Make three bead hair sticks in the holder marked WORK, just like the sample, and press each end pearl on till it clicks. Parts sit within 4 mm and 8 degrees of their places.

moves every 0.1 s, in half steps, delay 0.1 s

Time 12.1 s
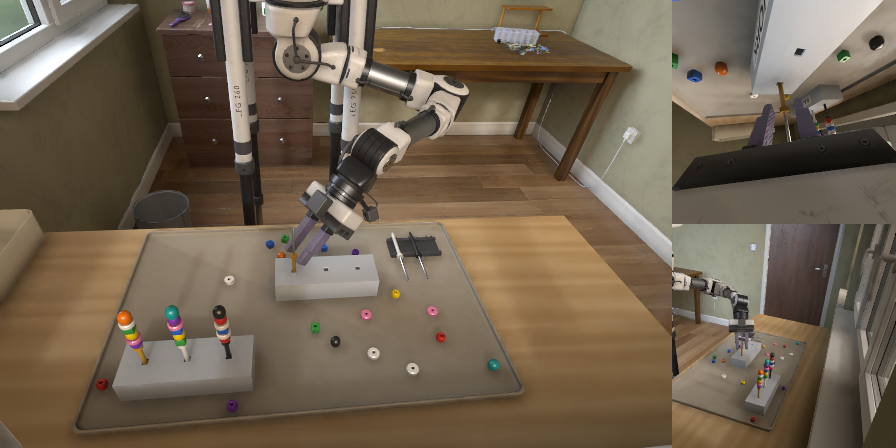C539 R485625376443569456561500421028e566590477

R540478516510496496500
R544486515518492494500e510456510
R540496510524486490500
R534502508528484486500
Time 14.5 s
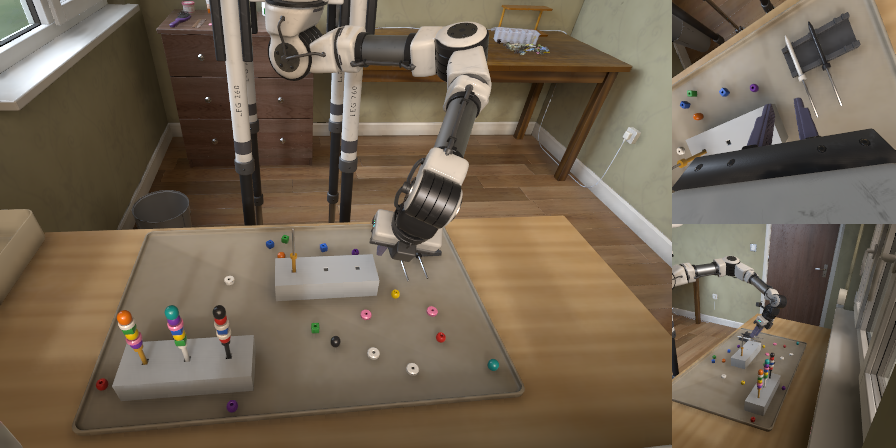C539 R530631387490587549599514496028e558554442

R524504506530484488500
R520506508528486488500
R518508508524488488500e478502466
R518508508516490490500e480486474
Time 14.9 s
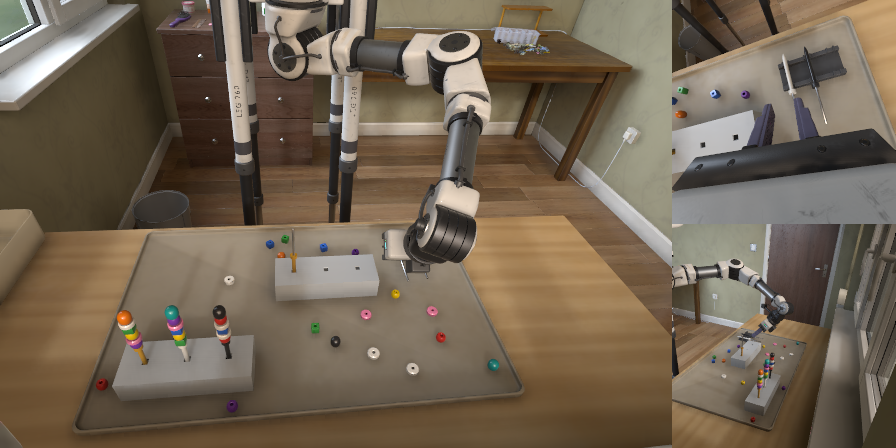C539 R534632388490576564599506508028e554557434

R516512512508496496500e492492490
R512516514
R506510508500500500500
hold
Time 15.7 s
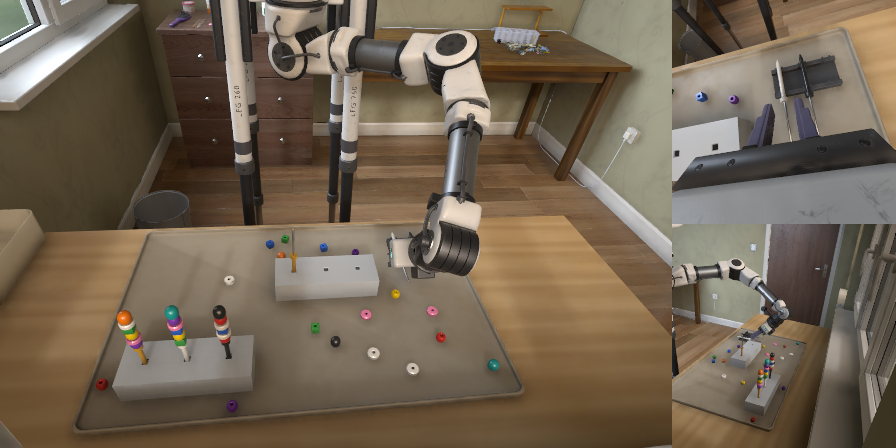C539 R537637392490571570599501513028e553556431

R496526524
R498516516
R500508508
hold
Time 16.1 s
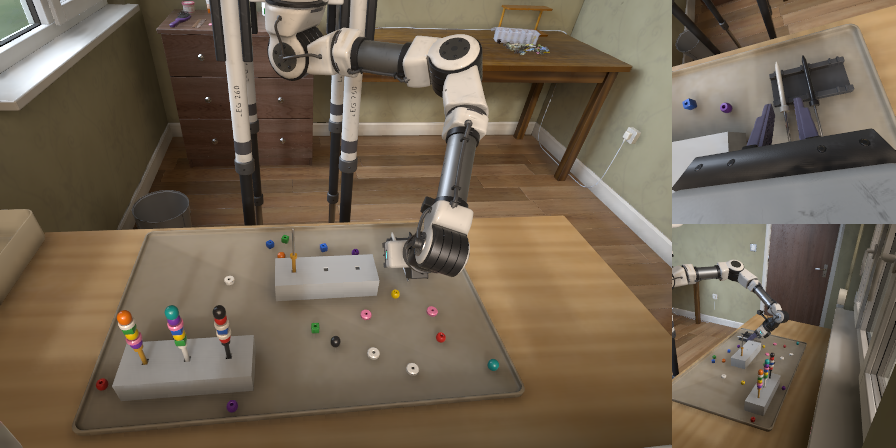C539 R536642397490571570599501513028e555558435

hold
R500500500500500500472
hold
hold
hold
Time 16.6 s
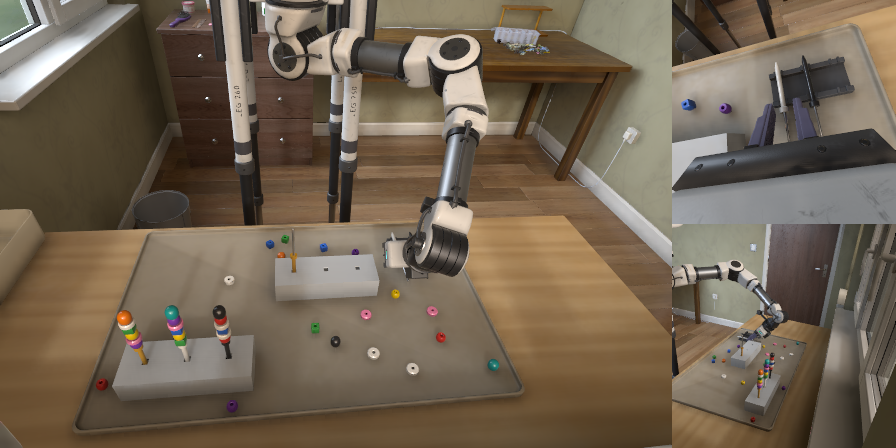C539 R536643398490571570599501513018e555559435

hold
hold
R500496500
R498480500
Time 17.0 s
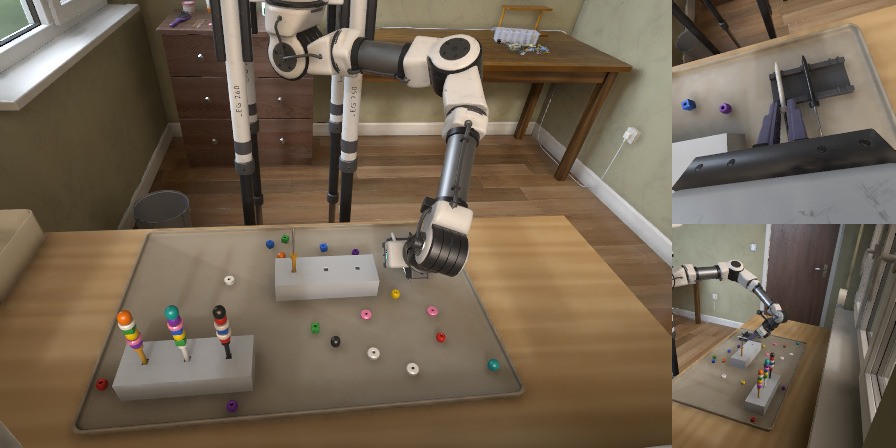C539 R536643398490571570599501513011e555559435

R498460498498500500500e500470508
R496454496488506500500e502452518
R492460494476512502500
R488464490470514502500
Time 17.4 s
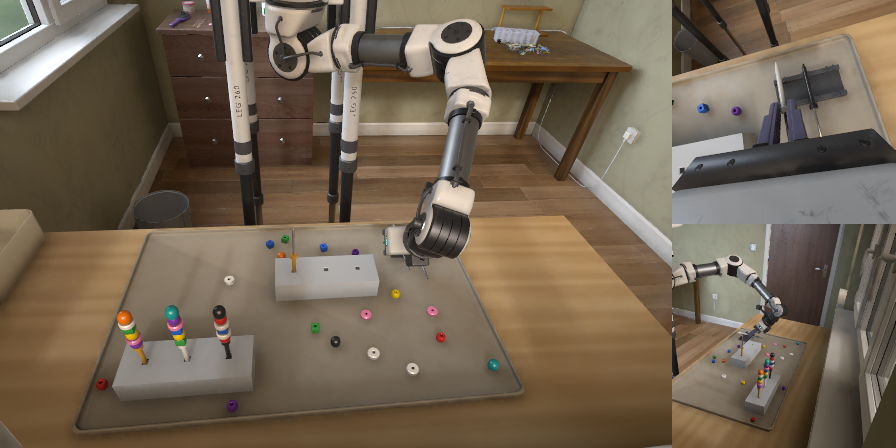C539 R536635397493576565600502509011e555552437

R486466488468516502500
R484466488466516502500
R482468488466516502500e515476552
R480472486466516502500e519496552
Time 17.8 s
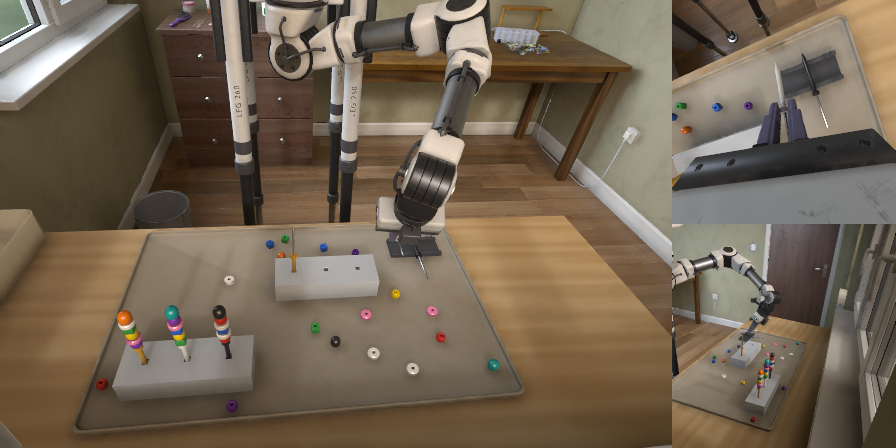C539 R533627395499589545600503497011e558543447

R478474484466516502500e515496548
R476476484468516504500
R474476486468516508500
R472480486468516512500
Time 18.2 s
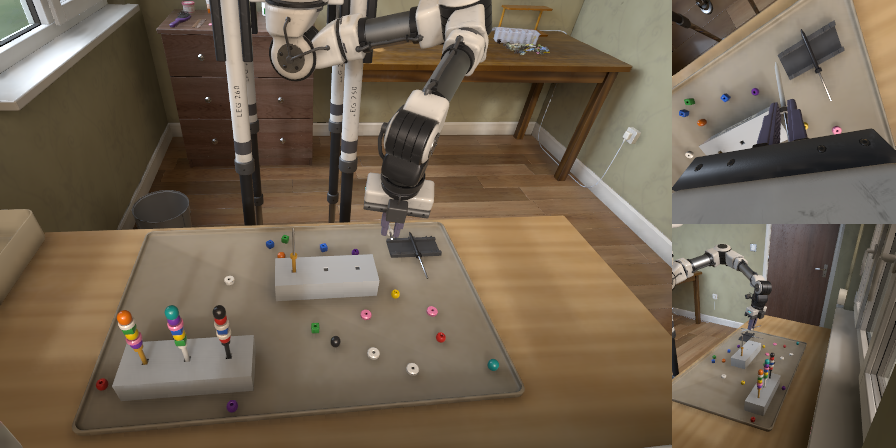C539 R528621391501598521599502484011e561541457

R472482484468514514500
R470484484468514514500
R468484484468516514500
R466486486470516514500
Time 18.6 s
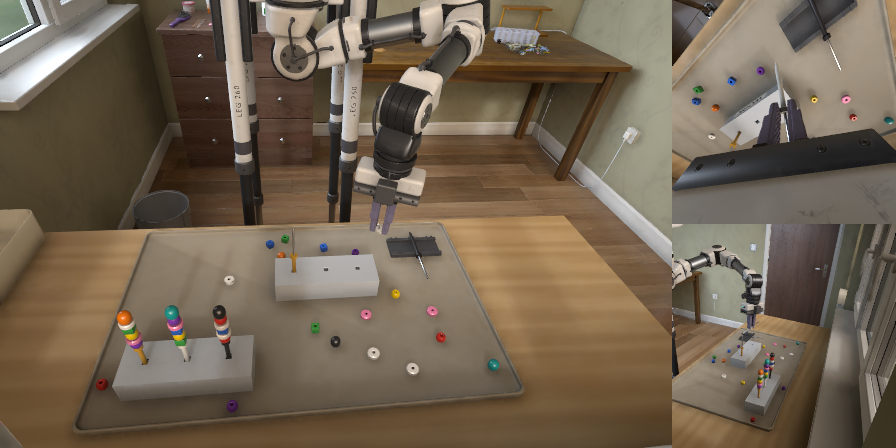C539 R522617388493600496596506472011e564543468

R466486484470516516500e512528542
R464486484468516516500
R462488484468516514500
R462488484468514514500
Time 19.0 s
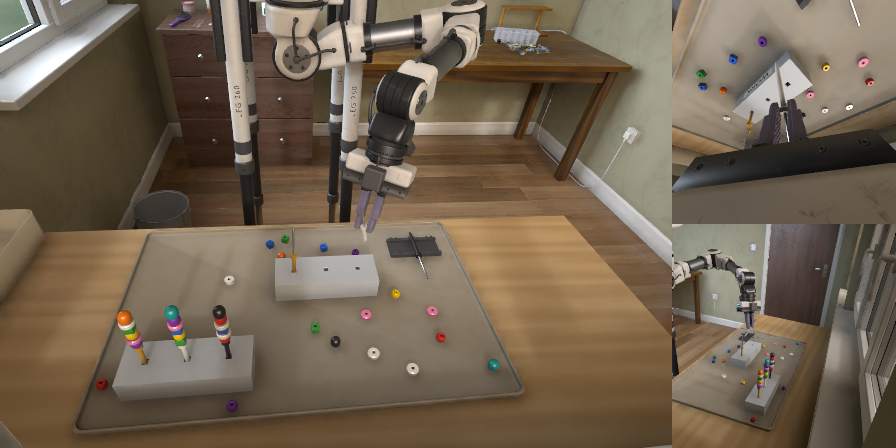C539 R514614384481595474591507459011e566550477

R462486484468514516500
R462486486468516516500
R462486486470516514500
R464488488470516514500e500552524
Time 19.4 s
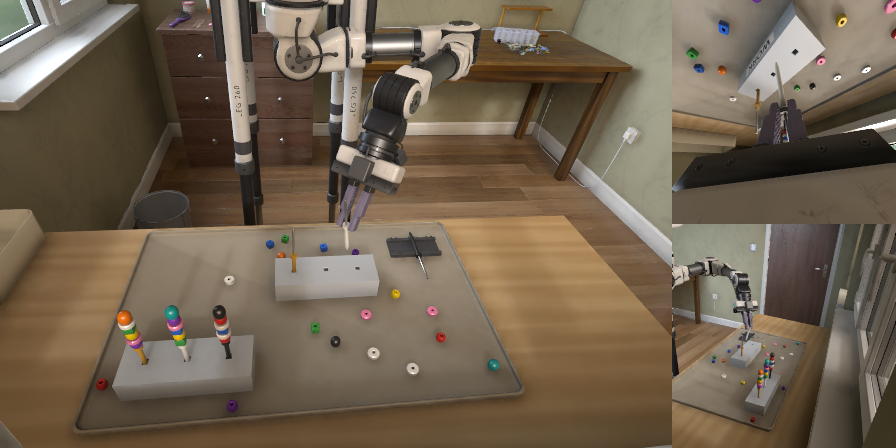C539 R506611381468583455585505448011e568561484

R470494488472514512500
R476502492478510510500
R482512494486506508500
R490522498494504504500
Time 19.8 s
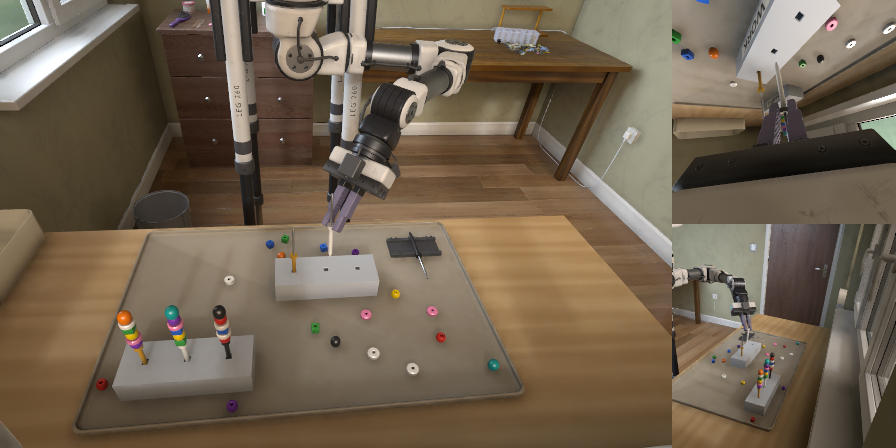C539 R500609379458572445580501440011e568572489

R494524498498502500500
R498516500
hold
hold
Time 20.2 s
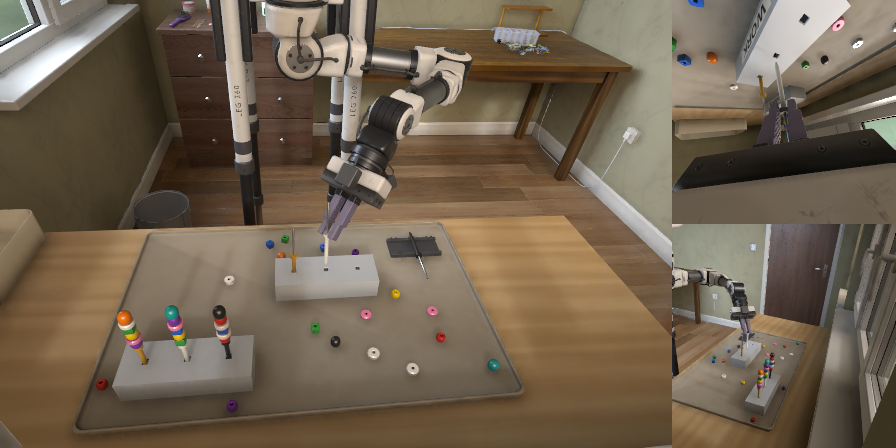C539 R499614378456570443579500439011e568577489

R500500500
R500502500
R500506498
R500508498
R500510498498500500500
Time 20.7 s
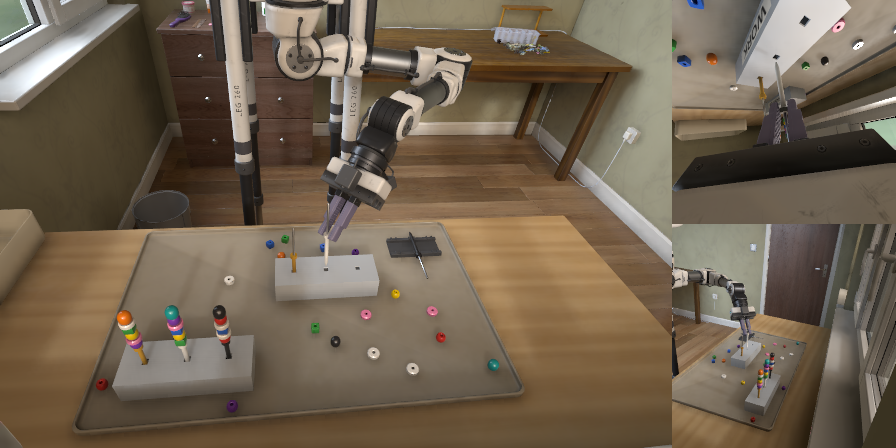C539 R499614378456570443579500439011e568577489

R502512498
R502512498
R500510500
R500510500
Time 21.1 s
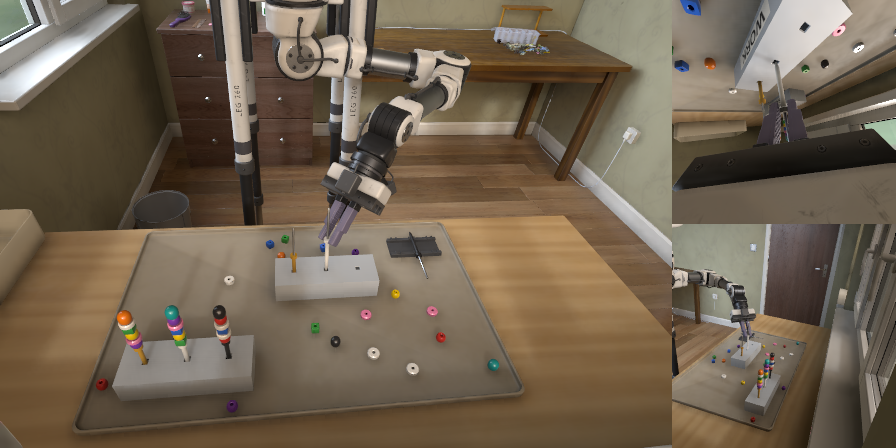C539 R499617377456569443579500439011e567579490

R500512500
R500512500
R500512500
R500512500
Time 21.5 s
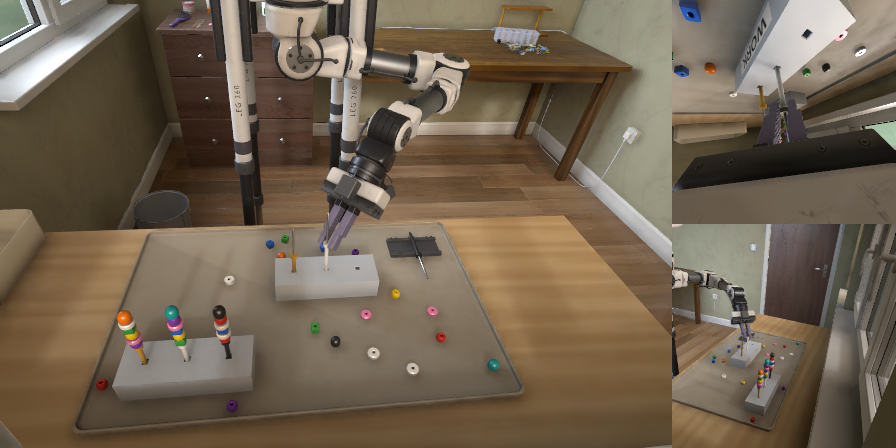C539 R499619377456569443579499439011e567580490

R500512500e500500500
R500512500
R500510500
R500510500
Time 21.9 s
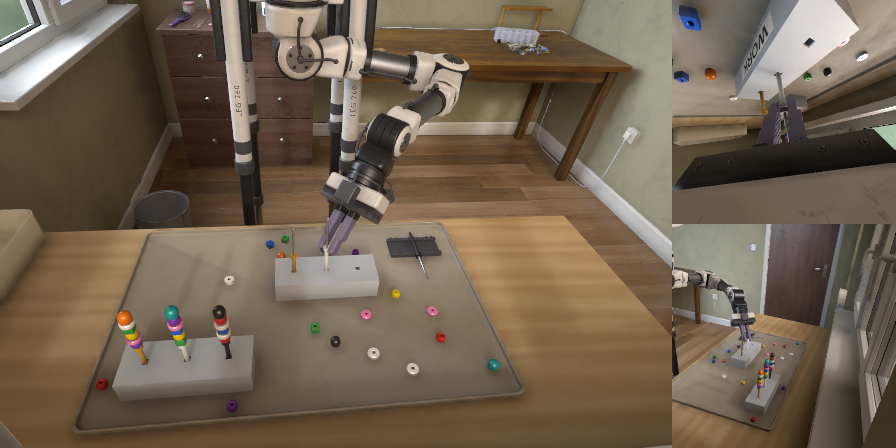C539 R499622377456569443579499439011e567581490

R500512500
R500512500
R500512500
R500510500
